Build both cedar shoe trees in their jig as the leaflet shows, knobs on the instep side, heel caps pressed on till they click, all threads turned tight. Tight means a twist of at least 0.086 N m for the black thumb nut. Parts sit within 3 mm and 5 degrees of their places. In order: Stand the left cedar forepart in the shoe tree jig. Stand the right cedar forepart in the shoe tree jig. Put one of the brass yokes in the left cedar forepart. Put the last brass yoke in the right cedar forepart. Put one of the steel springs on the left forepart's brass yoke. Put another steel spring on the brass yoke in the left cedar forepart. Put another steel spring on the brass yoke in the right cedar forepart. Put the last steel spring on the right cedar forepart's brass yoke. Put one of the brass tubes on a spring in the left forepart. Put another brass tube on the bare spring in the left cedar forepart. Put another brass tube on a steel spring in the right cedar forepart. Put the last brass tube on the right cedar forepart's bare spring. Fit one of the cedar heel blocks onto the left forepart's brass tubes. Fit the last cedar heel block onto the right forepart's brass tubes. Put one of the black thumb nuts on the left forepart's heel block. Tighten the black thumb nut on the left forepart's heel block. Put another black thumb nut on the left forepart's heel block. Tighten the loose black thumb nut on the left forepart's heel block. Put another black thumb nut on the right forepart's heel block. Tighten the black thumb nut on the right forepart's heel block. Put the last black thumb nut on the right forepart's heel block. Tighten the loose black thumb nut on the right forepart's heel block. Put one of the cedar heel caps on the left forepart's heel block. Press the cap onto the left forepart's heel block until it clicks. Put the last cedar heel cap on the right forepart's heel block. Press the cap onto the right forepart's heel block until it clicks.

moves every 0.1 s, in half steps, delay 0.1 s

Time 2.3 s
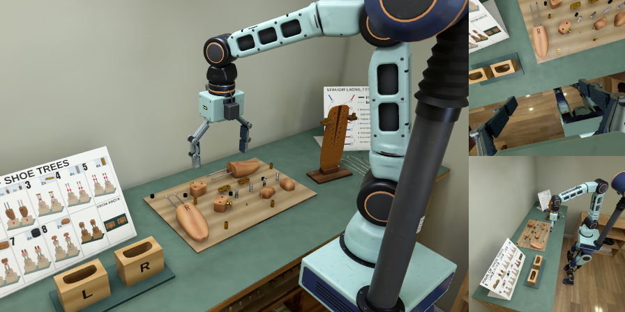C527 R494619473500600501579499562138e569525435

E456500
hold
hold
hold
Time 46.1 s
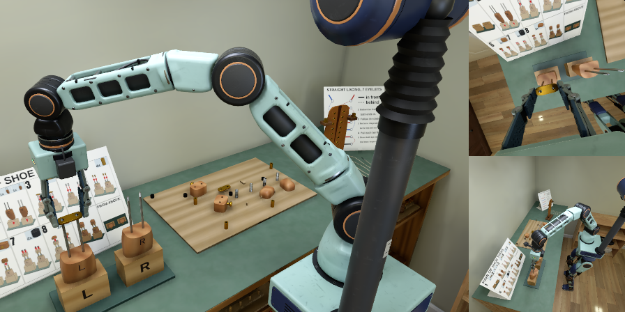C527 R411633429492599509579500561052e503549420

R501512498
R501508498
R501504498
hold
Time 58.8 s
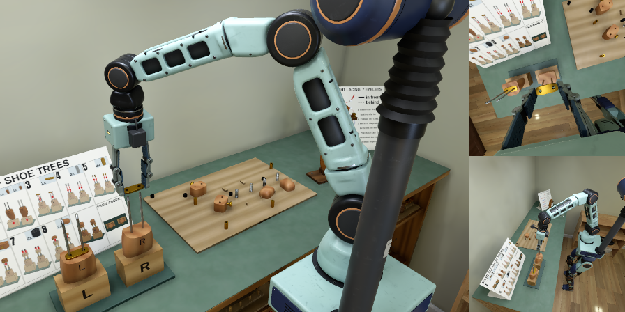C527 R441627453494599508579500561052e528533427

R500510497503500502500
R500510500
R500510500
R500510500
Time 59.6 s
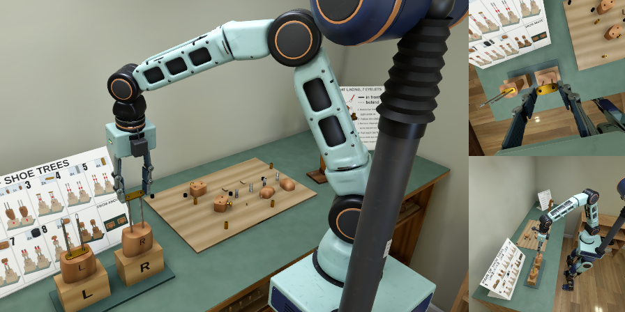C527 R442632453493599510579500561052e528533427

R500510500
R500510500
R500508500
hold
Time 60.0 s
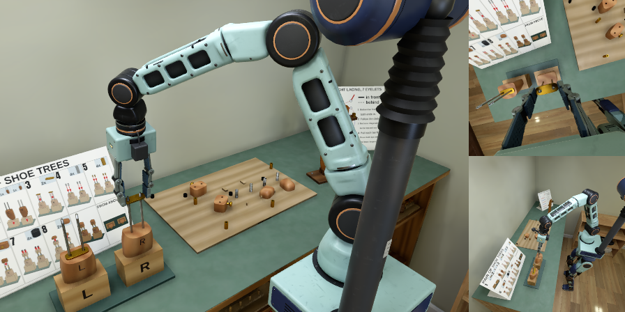C527 R442634453493599510579500561052e527533427

hold
hold
R498508503489500492500
R496518505479500485500
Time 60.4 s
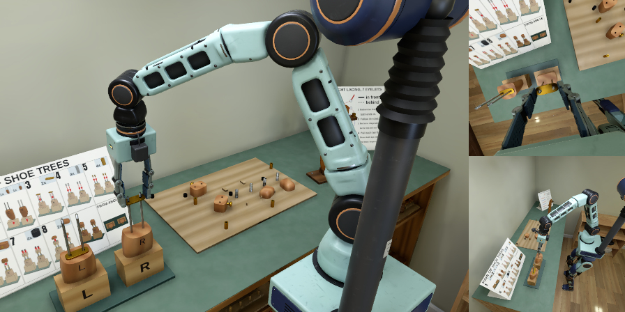C527 R442635453495600507579500561052e525534429

R496536505485500489500
R499548502
R501556498
R500560500
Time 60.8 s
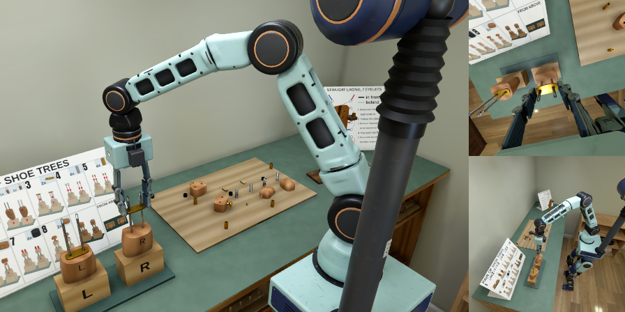C527 R441643453500600500579500561052e520538433

R500558503
R502552501
R501538498
R500524500500502500513
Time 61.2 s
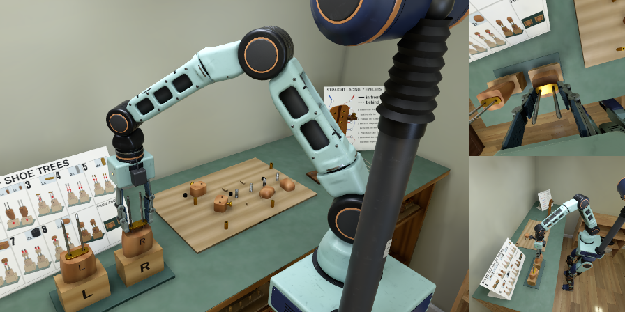C527 R441656454500600500579500561052e515542434

R500510500
hold
hold
hold
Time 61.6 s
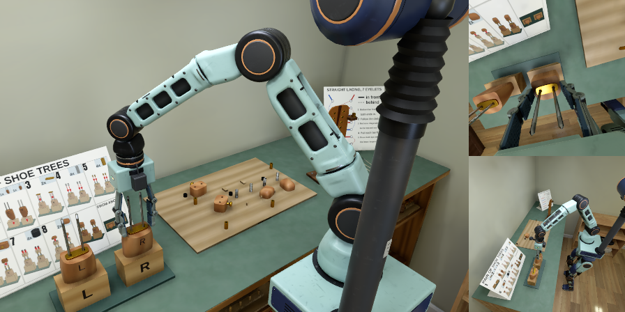C527 R441657454500600500579500561065e515542435

hold
R500488500
R500472500
R500448500
R500424500
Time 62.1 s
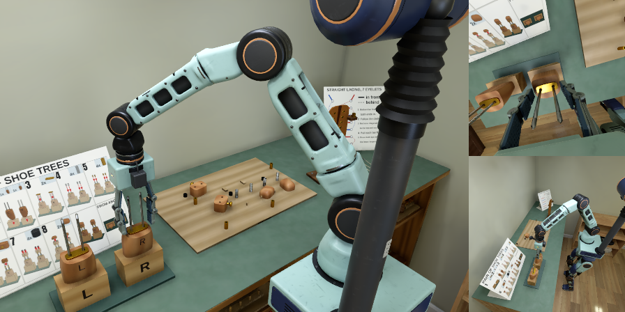C527 R441653454500600500579500561065e517540434

R500400500
R500388500498498499460
R504398505
R511420518
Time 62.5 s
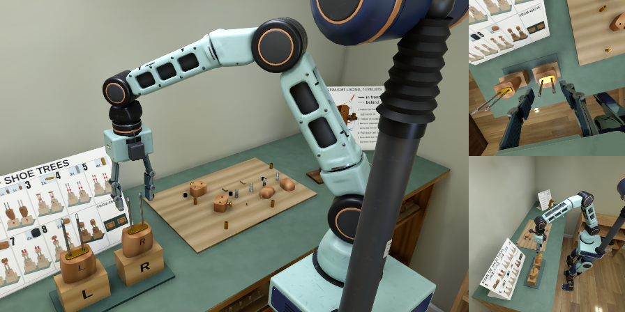C527 R441631454499600500579500561059e524536431

R528446543500498500500
R545470570500496500500
R560494588500492500500
R567514598500488500500
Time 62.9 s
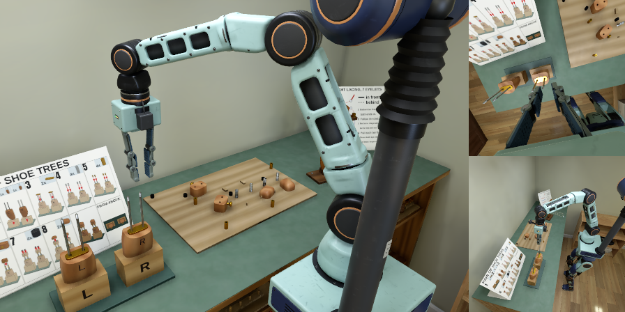C527 R449621465499600500578501563025e530533433

R569528602501486498500
R571538603501484498500
R567546598500482500500
R564552596500482500500
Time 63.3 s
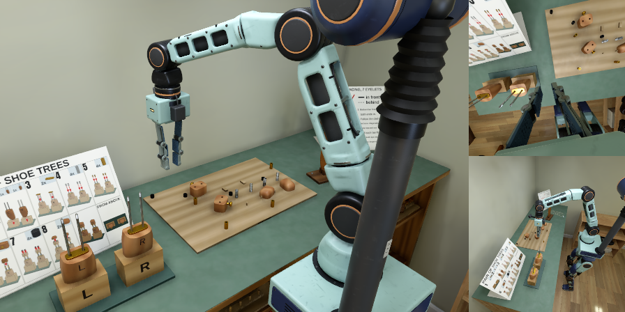C527 R464628487500600500570500572025e535534440

R565558594501482498500e511516550
R563562593501482498500
R562564592502482501500
R562566592502482501500
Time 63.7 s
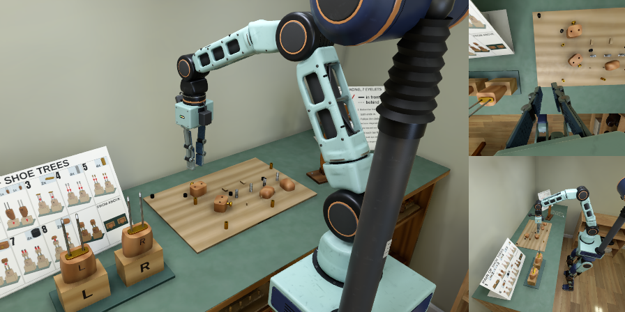C527 R478641508500600499559501581025e536538452

R560568588503484500500
R560570588503484500500
R560572588502482501500
R560572588502482501500
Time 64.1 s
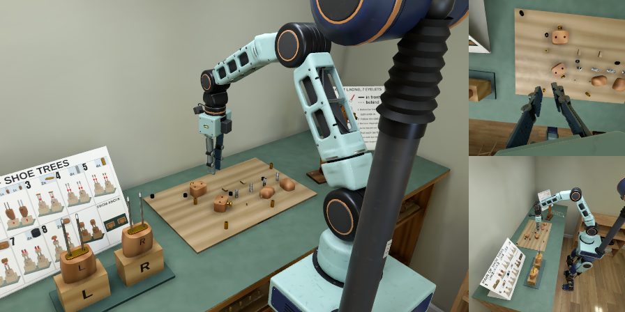C527 R490654525500600500549500587025e537544463

R558574584502486501500
R551576579503492500500
R545572567503494500500
R534562549
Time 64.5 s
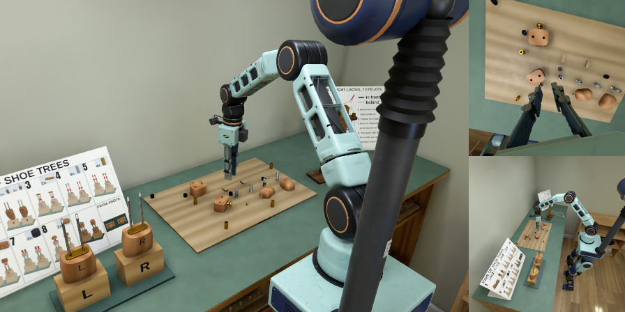C527 R504673545500600499539501592025e541560480

R520544530
R509528514
R502514504
hold
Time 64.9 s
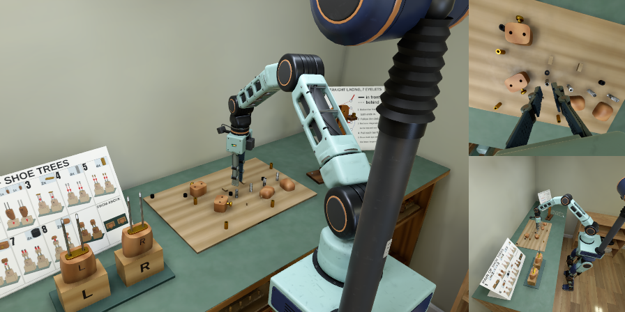C527 R508682551500600500538500592025e541565484

hold
hold
hold
R499510502
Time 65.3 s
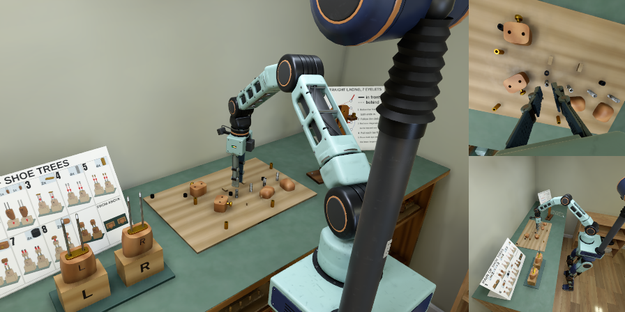C527 R508682551500600500538500592025e541565484

R499520502
R498536499
R498546499
R500540500
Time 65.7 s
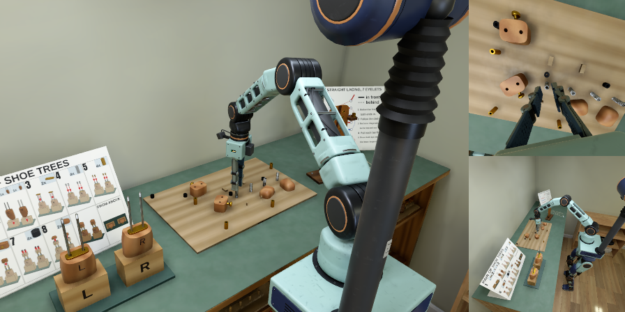C527 R508689551500600500538500592025e540569486

R500526500
R500512500
hold
hold
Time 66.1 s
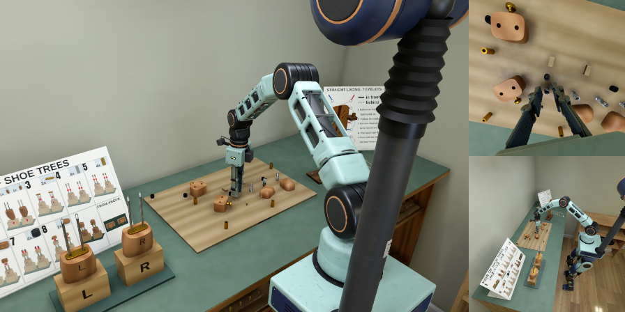C527 R508692551500600500538500592025e540571487

R500500500500500500474
hold
hold
hold
hold
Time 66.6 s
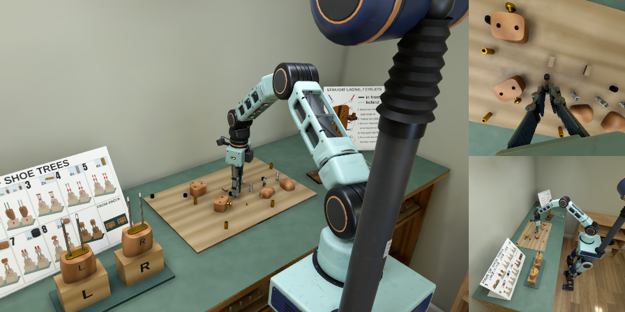C527 R508692551500600500538500592011e540571487

hold
hold
hold
R500486500
R498470499
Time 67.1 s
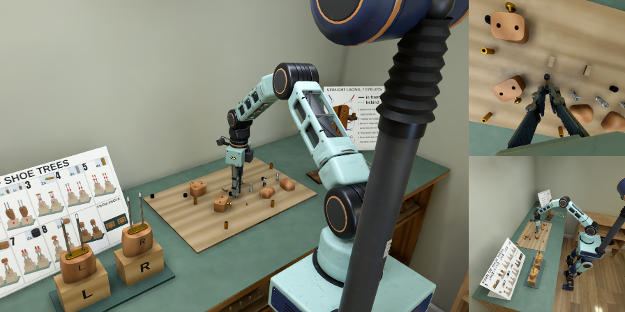C527 R508692551500600500538500592010e540570487

R493446492
R484428481500498500500
R466418455498496499500
R445420433498494499500
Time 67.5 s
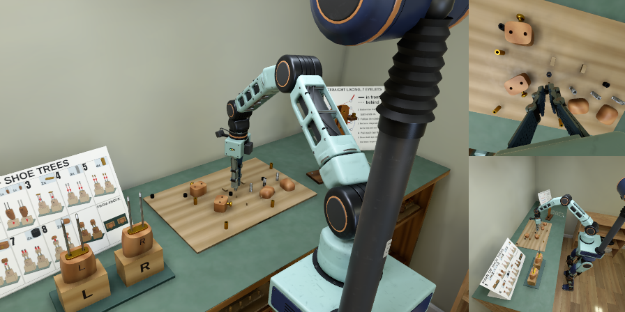C527 R505679548500600501538499593010e540560480

R433424419498490499500
R430428412498488499500
R430434412498486499500
R429434411497482500500
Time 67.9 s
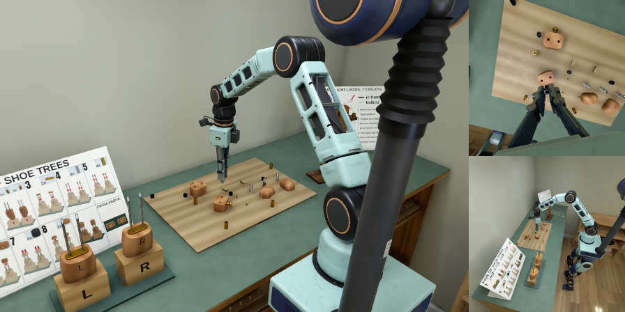C527 R491663530500600501530499595010e536548467

R429436411497482500500
R429438411498482499500
R425440409498482499500
R424440410500482500500
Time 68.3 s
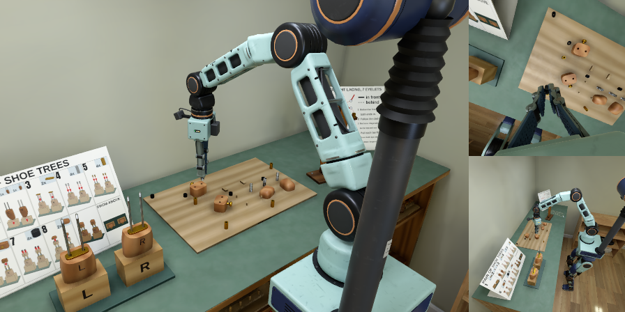C527 R475649510500600500517500599010e533541455

R424442410499480502500
R425444409499480502500
R427448407498482499500
R425448406498482499500
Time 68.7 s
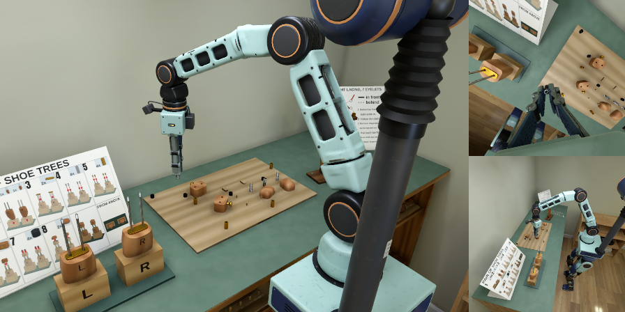C527 R460637493500600500504500600010e531538449

R423452405499480502500
R422454406499480502500
R422458404500482500500
R420464402500482500500
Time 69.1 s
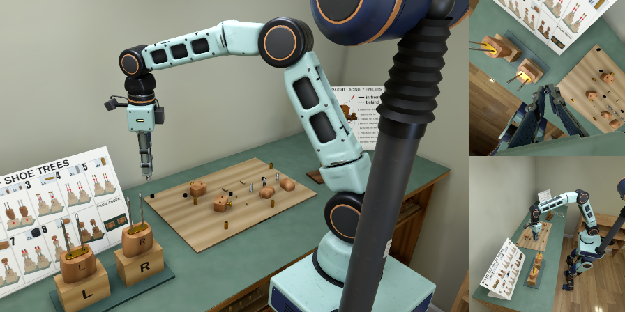C527 R441625469500600500488500599010e522540441

R420470402500484500500
R419472401499484502500
R419480401499488502500
R419488401499492502500
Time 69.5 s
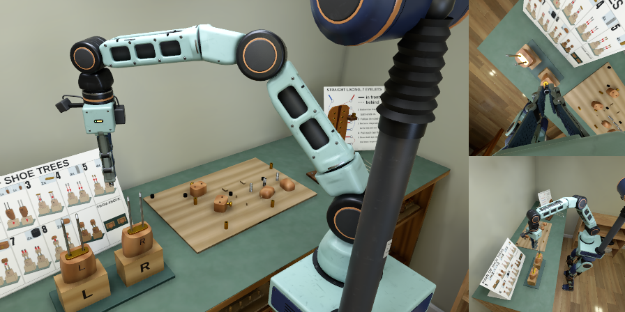C527 R426619450500600501477500597010e513545437

R429496414500494500500
R440502429
R460506453
R477504474
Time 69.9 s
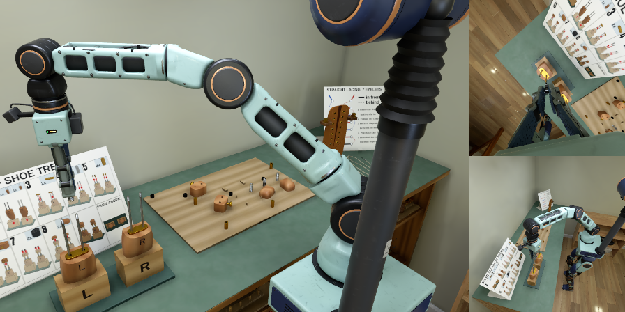C527 R409617430501600500473500596010e495559427

R489502487
R495500496
hold
hold
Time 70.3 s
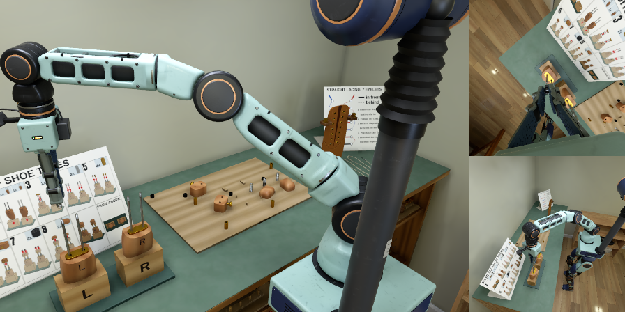C527 R407618427500600500473500596010e494560426

hold
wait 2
R500504500
R502508501499500502500
R502510501499500504500
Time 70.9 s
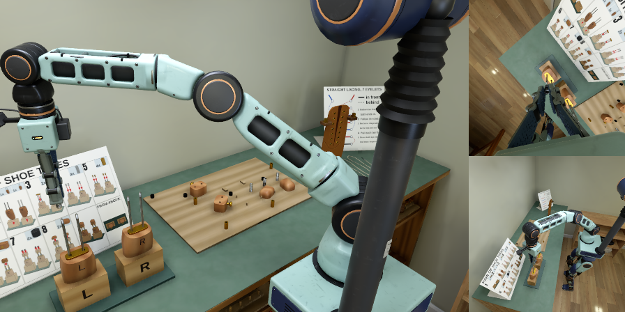C527 R407619427500600500473500596010e495560426

R502508501499500504500
R501510498499500504500
R500512500498500503500
R502510501498500503500
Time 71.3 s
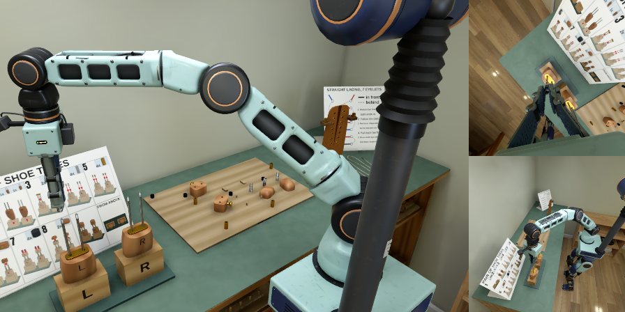C527 R407621427497600499473500596010e498556428

R502510501499500504500
R500510500499500504500
R501510498499500504500
R500512500
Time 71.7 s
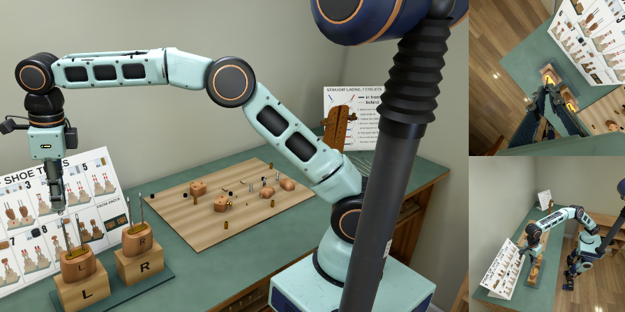C527 R408623427494600498473500596010e500554429

R500512500
R500512500
R502510501
R502510501
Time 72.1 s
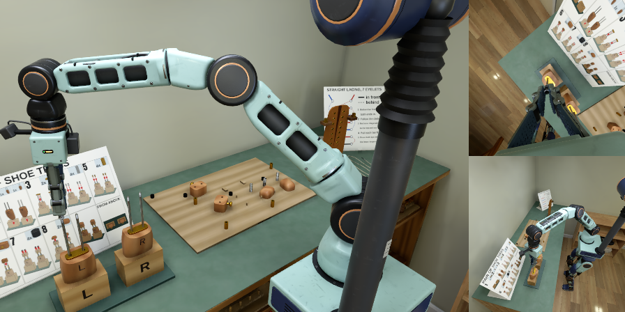C527 R408626427493600498473500596010e500554429

R502512501
R502512501
R500510500
R500510500
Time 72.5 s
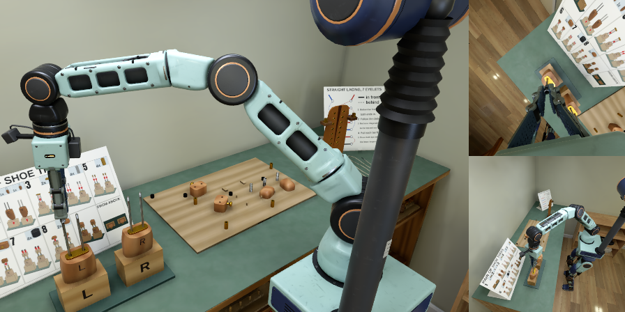C527 R408628427493600498473500596010e500553429

R500512500
R500508500
hold
R500500500
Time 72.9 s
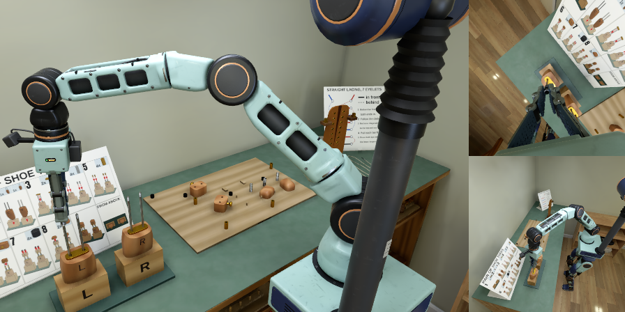C527 R408630427493600498473500596010e500554429

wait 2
R496508499500500493500
R494518498502500487500
R494536498503500490500
R498546499
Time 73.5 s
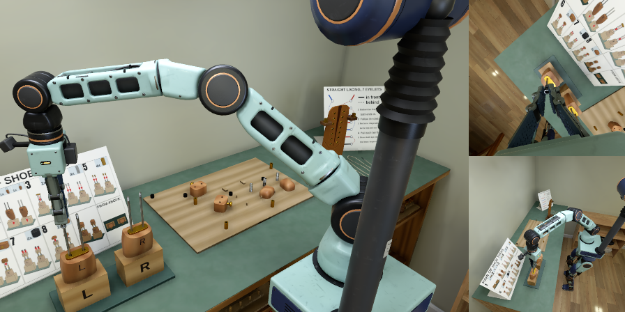C527 R407634427500600499473501596010e495560428

R502554501
R500560503
R499558502
R500552500
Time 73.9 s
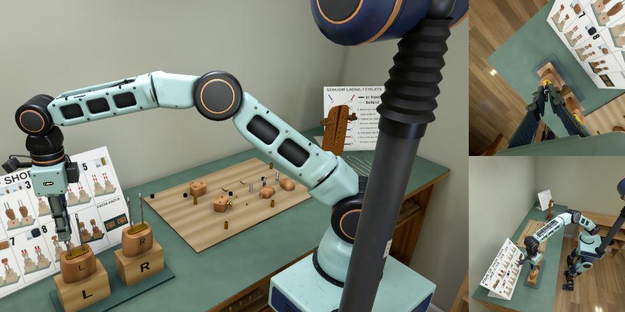C527 R407647427500600500473500596010e494562429

R502534501
R502522501500500500511
R500510500
hold
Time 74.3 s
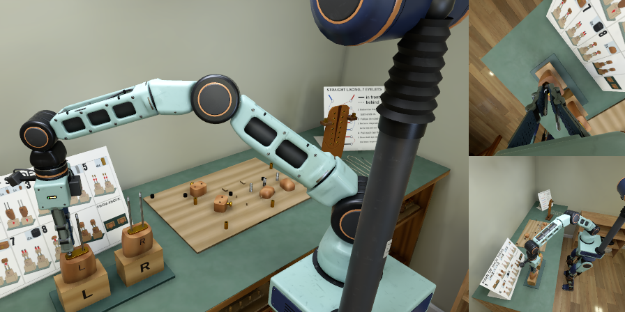C527 R407652428500600500473500596015e493563430

hold
hold
hold
R500488500
R500472500
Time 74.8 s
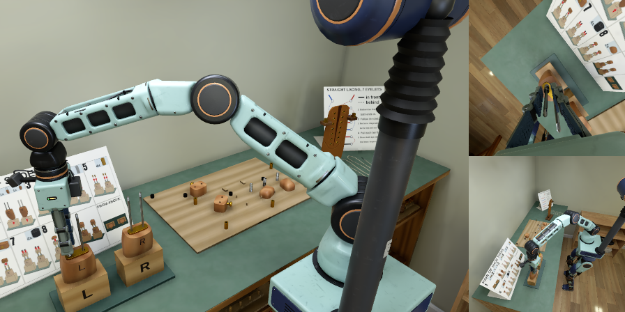C527 R407652427500600500473500596021e493563430

R500444500
R500420500
R500404500
R502400504501500498503
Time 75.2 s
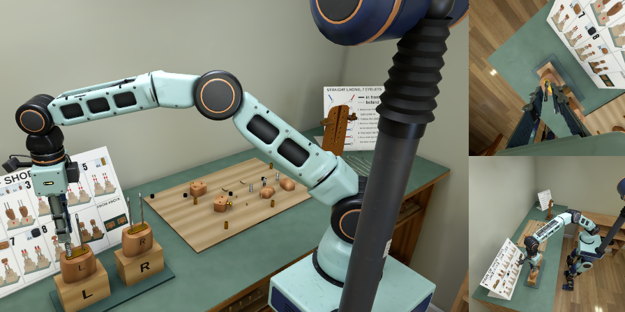C527 R407641427500600500473500596021e495560429

R514416518
R532440538
R555466564500500500500
R572486585
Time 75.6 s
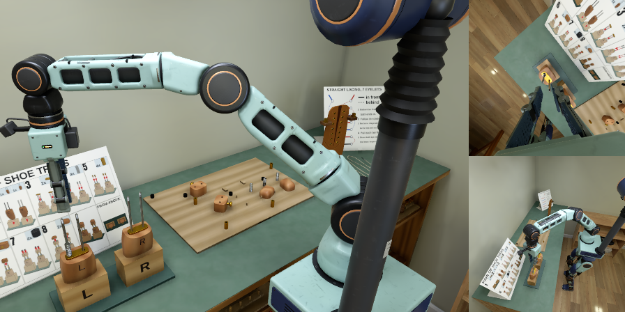C527 R410623431500600500473500596024e498556429

R582500594
R584510598e573456543
R584518598
R583522597
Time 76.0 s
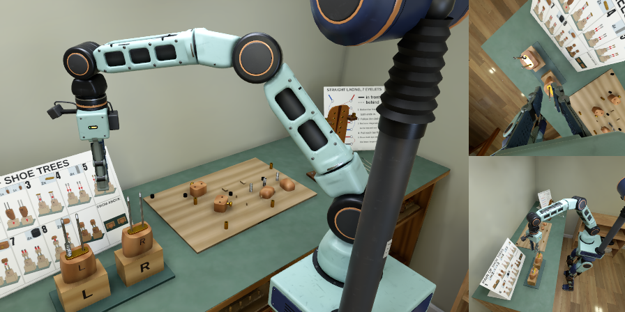C527 R430623454499600500473500596024e518542440

R581526596
R581530596
R579534595
R581538596
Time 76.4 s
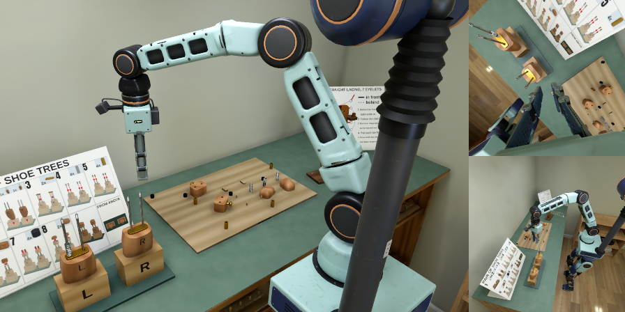C527 R445628473500600500473500596024e527539444

R579538595
R581542596
R579544592
R577546591
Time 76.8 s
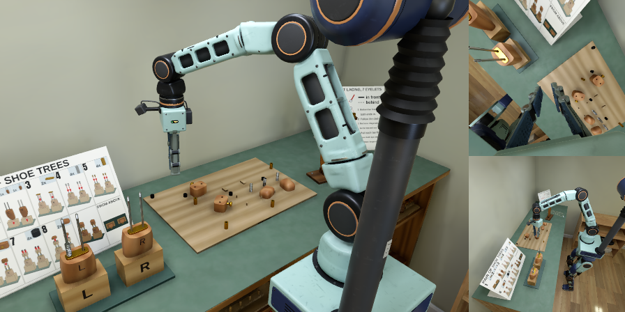C527 R465638496500600499473501596024e535538452

R579548592
R578550594
R578552594502500501500
R576552593
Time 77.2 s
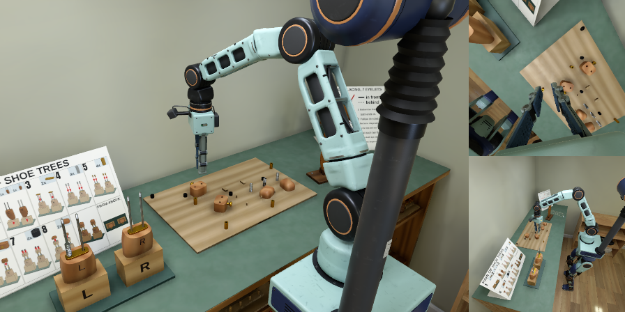C527 R483648517500600499472501596024e540543462

R577552591
R577554591
R576556590
R574558589
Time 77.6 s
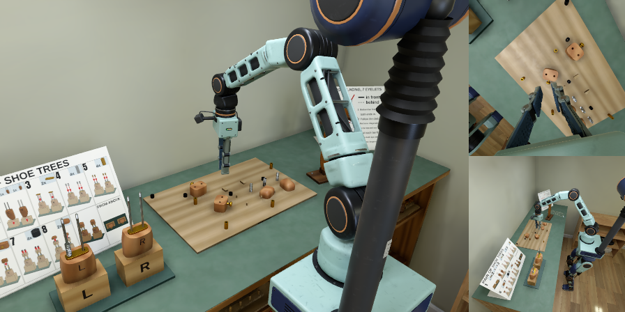C527 R500660537500600499472501596024e545552475

R572560587
R570560583
R561558572
R546552556
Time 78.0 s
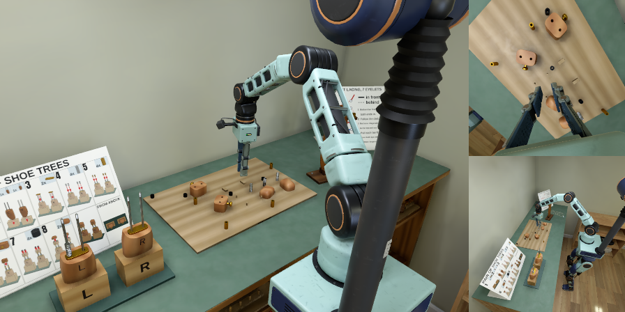C527 R516674555500600499472501596024e550565487

R529540536
R514528518
R505514506
hold
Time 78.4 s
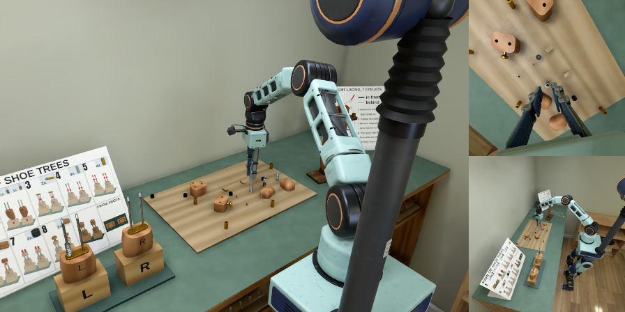C527 R521682562500600499472501596024e552571491

hold
hold
hold
hold
